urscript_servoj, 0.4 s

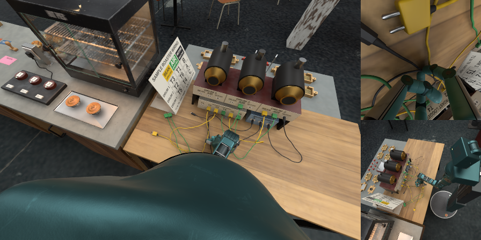R joints 17 8 81 -1 -89 -60, 473 -41 9, 46 42 -78, 57 53 62, 13, tips 0 29 104, 11 7 150, -2 1 145. Torso joints 833. Base. Head 19 60. Camera 91 23 851, 47 16 -87, 33 -94 0
servoj([0.2998, 0.1409, 1.4067, -0.0248, -1.5594, -1.0464])
rq_move(232)
set_thumb([0.000, 0.029, 0.104])
set_index([0.011, 0.007, 0.150])
set_middle([-0.002, 0.001, 0.145])
set_torso([0.833])
set_base([0.000, 0.000, 0.0000])
set_head([0.3339, 1.0519])

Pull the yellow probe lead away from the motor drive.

servoj([0.2976, 0.1451, 1.3908, -0.0331, -1.5532, -1.0425])
rq_move(201)
set_thumb([0.000, 0.029, 0.106])
set_index([0.018, 0.010, 0.150])
set_middle([-0.020, 0.012, 0.155])
set_base([0.000, 0.000, -0.0001])
